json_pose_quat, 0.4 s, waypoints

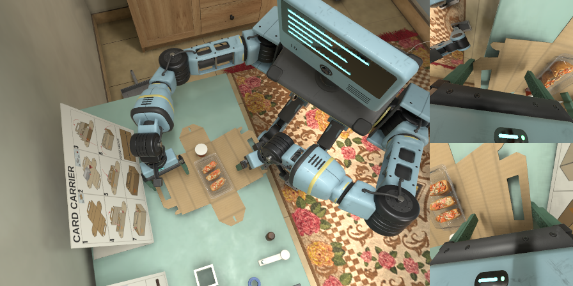R 641 -240 44, 0 27 -96, 90 -42 -12, 110. L 410 -58 42, -1 -28 -96, 90 -41 11, 110. Base. Camera 787 69 1016, -32 -26 -91, -63 78 0
{"right": {"position": [0.641, -0.240, 0.044], "rotation": [0.116, -0.839, -0.526, -0.075], "gripper": 0.110}, "left": {"position": [0.410, -0.058, 0.042], "rotation": [0.116, 0.837, 0.529, -0.080], "gripper": 0.110}, "base": [0.000, 0.000, 0.000]}

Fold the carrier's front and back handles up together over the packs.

{"right": {"position": [0.621, -0.231, 0.091], "rotation": [0.138, -0.835, -0.520, -0.112]}, "left": {"position": [0.429, -0.066, 0.088], "rotation": [0.137, 0.832, 0.527, -0.110]}}
